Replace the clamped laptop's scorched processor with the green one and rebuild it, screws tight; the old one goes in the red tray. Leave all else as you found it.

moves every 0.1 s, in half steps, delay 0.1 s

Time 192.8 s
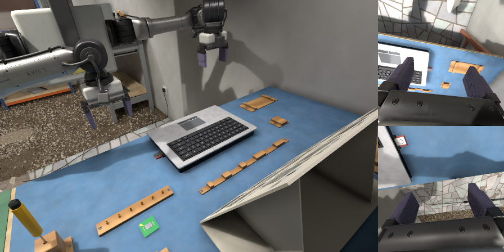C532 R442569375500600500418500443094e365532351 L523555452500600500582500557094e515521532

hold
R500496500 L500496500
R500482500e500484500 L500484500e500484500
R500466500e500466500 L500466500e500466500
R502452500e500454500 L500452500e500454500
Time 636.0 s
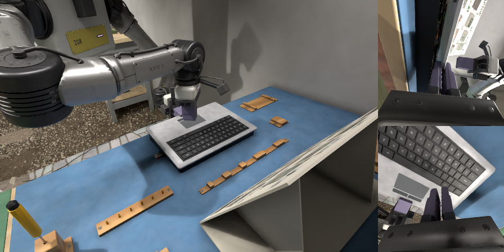C532 R501575379499600500486500401002e440523324 L493590410556506418504400495004e468575529

R576532460500424498500 L502500498
R572532462500428498500 L502500498
R566534466500432498500
R551544475500450498500
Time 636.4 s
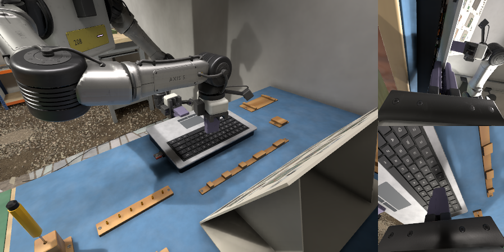C532 R516583371499600500538501408000e446524329 L494591410556506418504400495004e467575529

R533552484500470498500e517516525
R514546491e509514516
R504532496
R502522500
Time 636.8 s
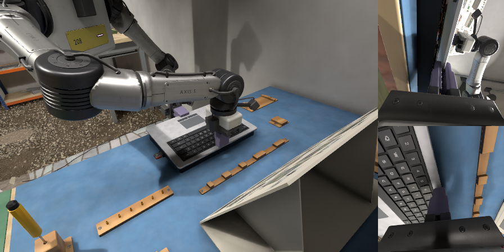C532 R522592368500600500555501417000e449527335 L494591410556506418504400495004e467575529

R502518500
hold
hold
L502494498500500500510
L502490498
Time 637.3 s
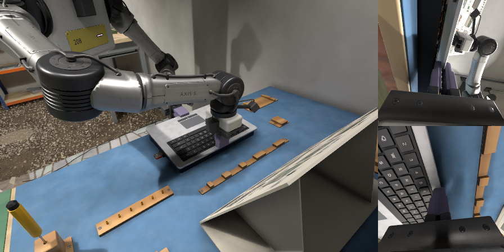C532 R522593368499600501555501417000e450528335 L494591410556506418504400495004e467575529

hold
hold
hold
hold
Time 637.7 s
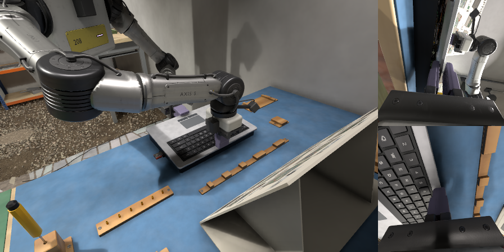C532 R522593368499600501555501417000e450528335 L494590410556507418504400495014e468575529

hold
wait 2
L496498508e506496506
L493498514e503496514
R502518500498500498500 L491498517
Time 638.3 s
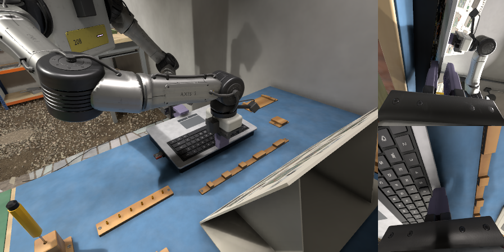C532 R522593368499600501555501417000e450528335 L493590410556506418504400495015e468574529

L493500514
L496500508498500498500
L498502504496500496500
L500506502492500494500
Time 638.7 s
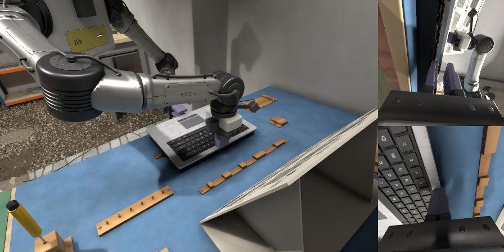C532 R522593368499600501555501417000e450528335 L492590412556504418502400496015e467575531

L500510502492500494500
L502506502
L502502502498500498500
hold
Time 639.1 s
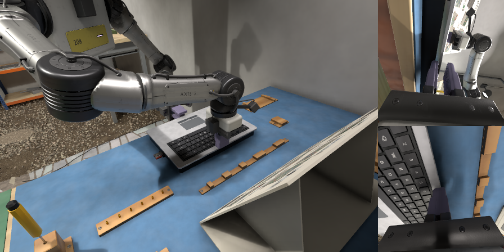C532 R522593368499600501555501417000e450528335 L492591412556500417500400500015e464577531

hold
L502510500
L504520498
L504522498
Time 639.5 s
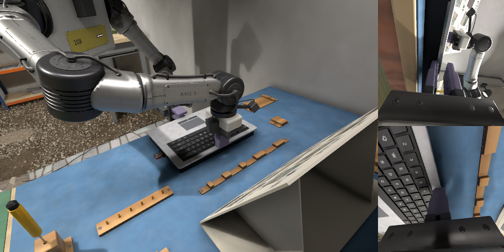C532 R522593368499600501555501417000e450528335 L492593412556499417500400501014e464577531

L502520500
L502512500
hold
hold
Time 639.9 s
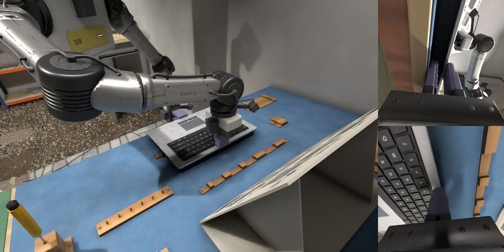C532 R522593368499600500555501417000e450528335 L492595412556499417499400501015e462578530

R502494500500500498540 L502500500
R500470500500502498540 L502492500
R486446507500514500540 L502486500
R471440516500530500540 L500484500
R451452525500548500540 L500486500
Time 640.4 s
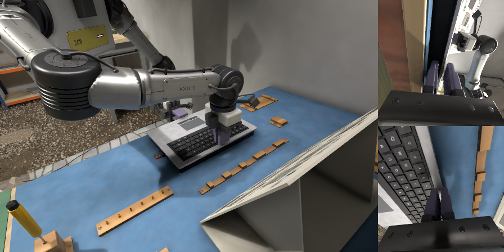C532 R521587369500600501552501415010e449526333 L492594412556499417500400501015e463578530

R440464531500560500540e472486469 L500490500
R432470534500568500500e472490471
R430470536500572502500e473496475
R428470538500572502500e473500477
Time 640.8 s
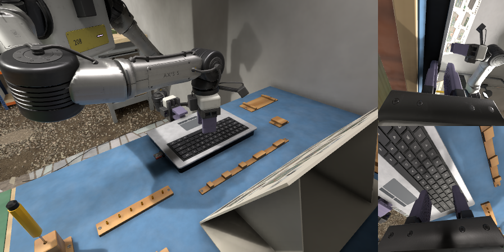C532 R509578374501600500514500401046e443523327 L492592412556500417500400500016e463577531

R426470540500572502500e477500481
R426472538502574502500e477502483
R426470538502574502500
R426470538500572502500
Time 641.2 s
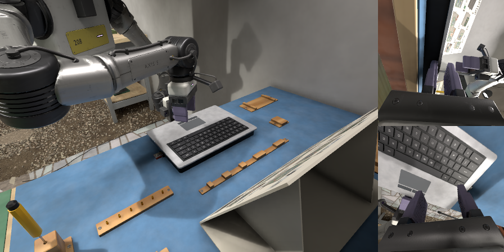C532 R494572382500600500462500407059e438523322 L492592412556500417500400500016e463577531

R430472538500570502500
R444476531500558500500
R457484522500544500500
R477492513502524502500
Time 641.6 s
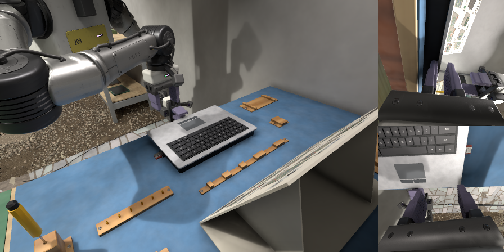C532 R479566389501600500423500436059e435524321 L492592412556500417500400500016e463577531

hold
hold
hold
hold
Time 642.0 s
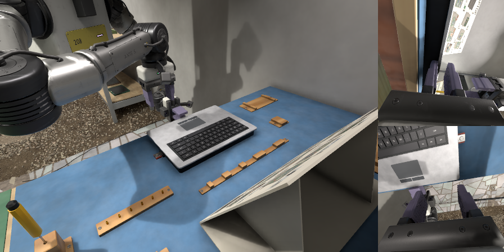C532 R476565391500600501417500445059e435525321 L492592412556500417500400500016e463577531

R500500500 L496498504
L491504513
L480510531
L472508540
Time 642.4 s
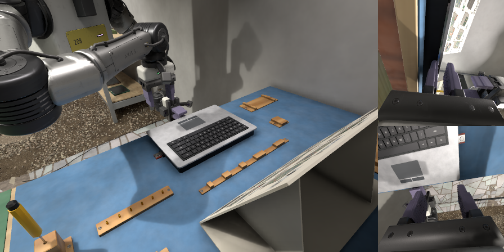C532 R477564391500600501417500444059e435524321 L491592414556499417500400501014e463577532

L480504529
hold
L502500500
hold
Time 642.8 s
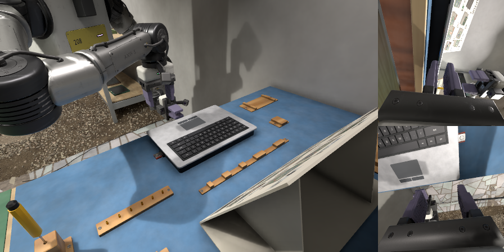C532 R476565391500600501417500444059e435525321 L487593419556499417500400501014e460577537

L498500504500500500540
L489494517500500500540
L480486531500500500540
L470476546500500500540e497482548
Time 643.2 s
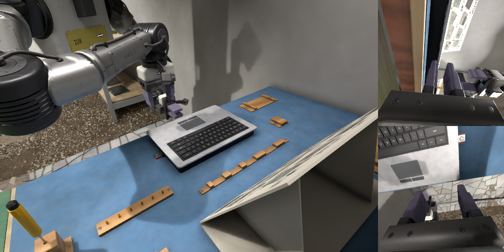C532 R476565391500600501417500444059e435525321 L486592421556499417500400501014e459577538

L465468554500500500540
L469466548500500500539
L476474535
L489486517
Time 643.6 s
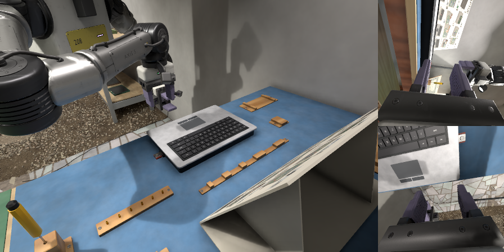C532 R476565391500600501417500444059e435525321 L480586431556500417500400500044e458573549

L496494504
hold
L500500500
hold
hold
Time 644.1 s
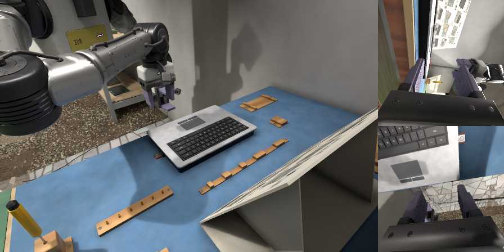C532 R476565391500600501417500444059e435525321 L479585432556499417500400501061e457572551

R518508491500484500460 L515514479500500500460
R537516482498464500460 L530530456500500500460
R556524469498444500460e508490502 L540538436500500500460
R570528462500432498500 L544536431
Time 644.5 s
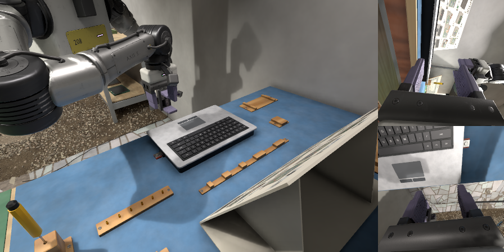C532 R481567389499600500428499431054e436524321 L482589427556499417500400501056e459575543

R576532460500428498460 L541526440502500500462
R574532462500426498460 L532514454
R574532464500424500500 L522504469e518500465
R574532464500424500500 L517500477
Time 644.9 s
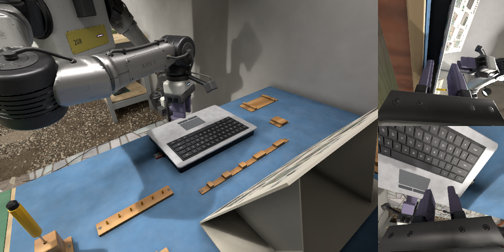C532 R495573381500600500466500406023e438523323 L490593416556499417499400500025e461578534

R576532462500426498500 L509500485
R574534462500426498500
R570534464500426498500
R564536466500432498500 L500500500
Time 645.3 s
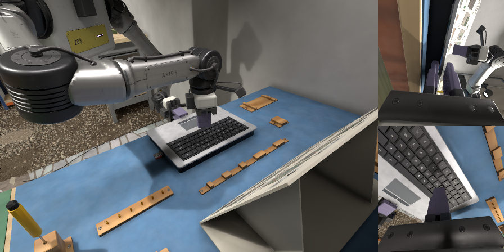C532 R511580374500600500520500402000e444524328 L492593412556500417500400500014e463578531

R551544475498450498500e526508529
R531554484498470500500e519512525
R514546493
R504532498500496498500
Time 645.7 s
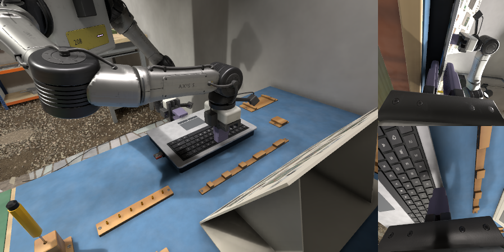C532 R522589368500600500555500416000e449526334 L492593412556500417500400500014e463578531

R500522500
R500518500500500500500
hold
hold
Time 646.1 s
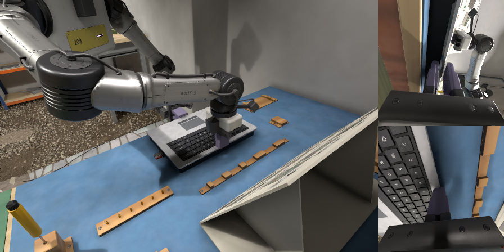C532 R522593368500600500556500417000e450528335 L492593412556500417500400500014e463578531

L500506500
L500512500
L500514500
L500516500
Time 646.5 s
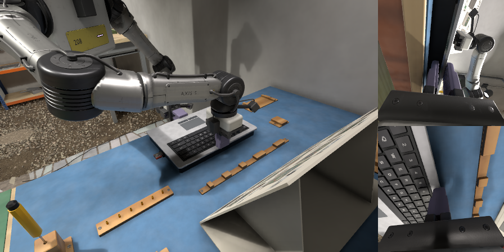C532 R522593368500600500556500417000e450528335 L492594412556500417499400500014e462578531

hold
hold
R500492500500502498540 L500500502
R496468502500504498540 L500492502
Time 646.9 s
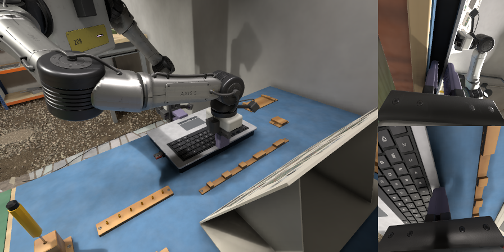C532 R522593368500600500556500417000e450528335 L492595412556499417499400501015e462578530

R484446509500516500540 L500484500
R469440518500530500540 L500482500
R453450525500548500540 L502490500
R440464531500560500540 L500496500
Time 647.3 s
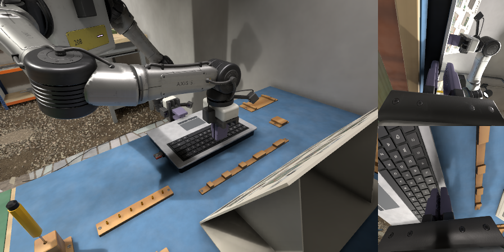C532 R519584370500600500546500411009e448524331 L492593412556500417500400500014e463578531

R432472536500568502540e472492473
R428470536500570502532
R428470538500572500500
R426472538500574500500
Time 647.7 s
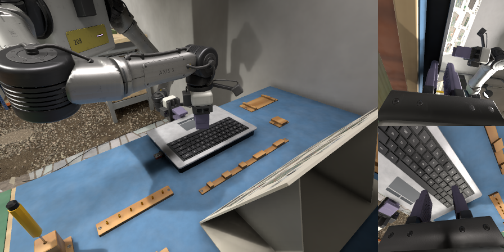C532 R505576377500600499501499400045e442523326 L492593412556500417500400500015e463577531

R426470538502574500500
R426470538502572502500
R428470538502572502500e487500491
R432472538500570502500e492498492
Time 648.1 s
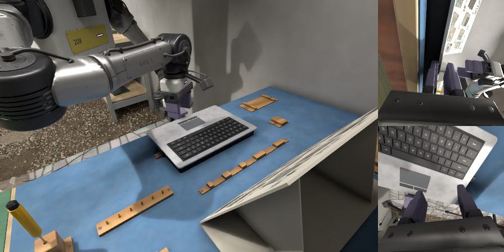C532 R490570384501600500451500413059e437524322 L492593412556500417500400500015e463577531

R442476529500558502500
R455482523500544502500
R477492513500524500500
R492498504500508500500
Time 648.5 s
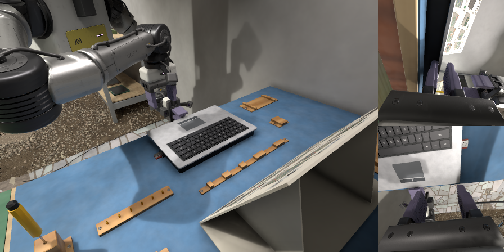C532 R477565391500600499419500441059e435524321 L492593412556500417500400500015e463577531

hold
hold
L494500508
L489504517
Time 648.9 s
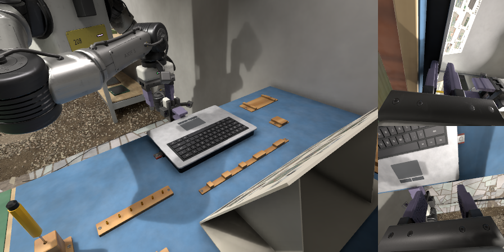C532 R476565391500600499417500444059e435524321 L492593412556500417500400500015e463577531

L480504531
L474504541500500500500
L482504529
hold
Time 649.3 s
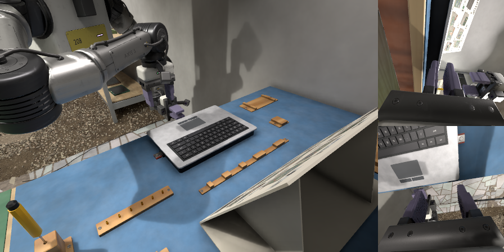C532 R476565391500600500417500444059e435524321 L488593419556500417500400500014e460577536

hold
L502500498
L498500504500500500540
R500500502 L489494519500500500540e503494518
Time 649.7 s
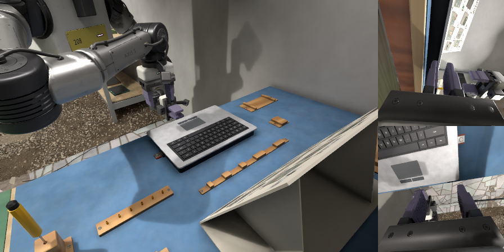C532 R476565391500600499417500444059e435524321 L488593419556500417500400500014e460577537

L480486533500500500540
L471474548500500500540
L465468554500500500540
L469470548500500500539
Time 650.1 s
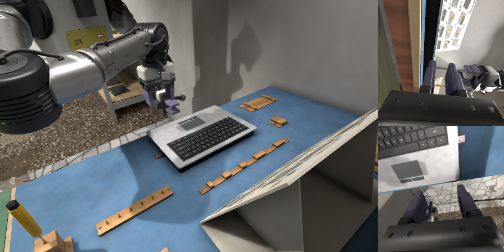C532 R476565391500600499417500444059e435524321 L483589426556500417500400500025e459575543

L478474535
L489484517
hold
hold
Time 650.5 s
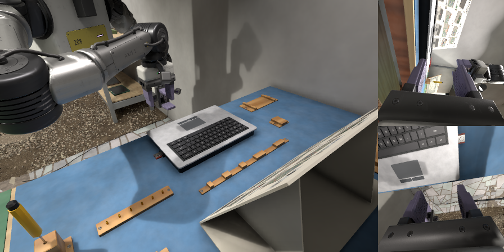C532 R476565391500600499417500444059e435524321 L479585433556500417500400500055e457572551

hold
hold
hold
hold
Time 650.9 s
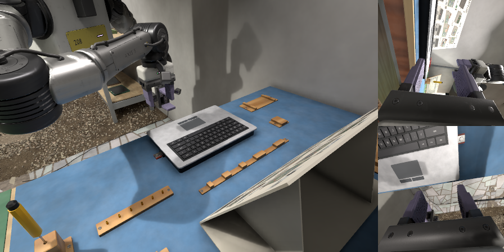C532 R476565391500600499417500444059e435524321 L479585432556500417500400500060e457572551

hold
hold
hold
hold
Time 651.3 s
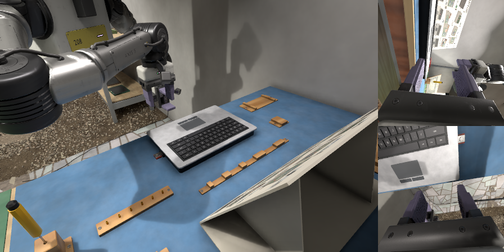C532 R476565391500600499417500444059e435524321 L479585432556500417500400500060e457572551

done
